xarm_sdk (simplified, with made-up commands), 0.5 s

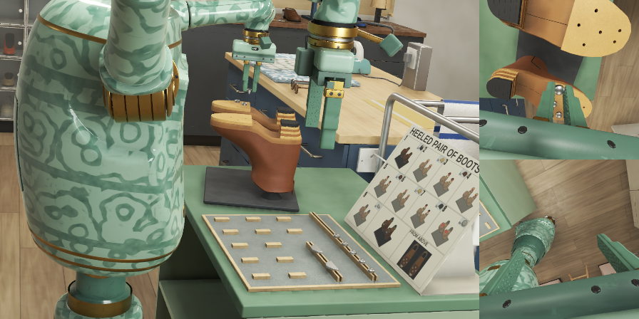R 319 -352 432, 0 0 -100, 0 -100 0, 110. L 327 646 288, -1 -1 -100, -100 2 1, 14. Base. Camera 84 -1454 702, 11 95 -28, 99 -8 10
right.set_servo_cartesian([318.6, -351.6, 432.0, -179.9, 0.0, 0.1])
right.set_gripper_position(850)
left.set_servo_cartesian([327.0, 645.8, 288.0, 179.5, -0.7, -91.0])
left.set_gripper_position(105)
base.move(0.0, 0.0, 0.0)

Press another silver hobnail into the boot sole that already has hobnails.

right.set_servo_cartesian([318.9, -351.6, 431.9, -179.9, 0.0, 0.1])
left.set_servo_cartesian([288.3, 711.4, 258.9, 179.5, -0.1, -93.3])
left.set_gripper_position(0)
